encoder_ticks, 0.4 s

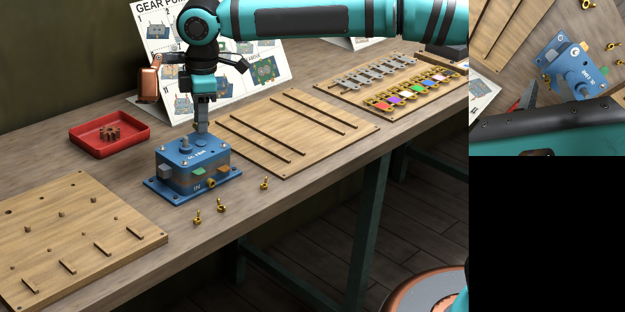R joints 23 8 89 0 82 -21, 689 -272 105, 0 0 -100, 5 100 0, 38. Camera 937 951 795, -22 -82 -53, -97 24 3
2315,2143,3065,2050,2981,1813,38

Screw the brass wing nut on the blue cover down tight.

2326,2172,3027,2051,2990,1803,38
